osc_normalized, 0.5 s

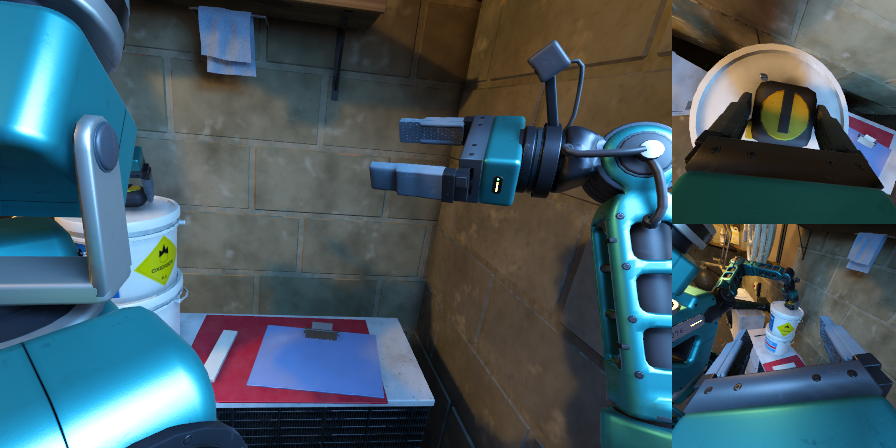R 370 -71 585, -22 97 -7, 88 23 42, 94. L 316 579 395, 29 43 -86, 84 -55 0, 85. Camera 26 -259 621, 75 58 -32, 63 -77 9

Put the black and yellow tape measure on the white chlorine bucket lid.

[0.000, 0.000, 0.000, 0.000, 0.000, 0.000, -1.00, 0.003, 0.000, -0.051, 0.000, 0.000, 0.000, -1.00]
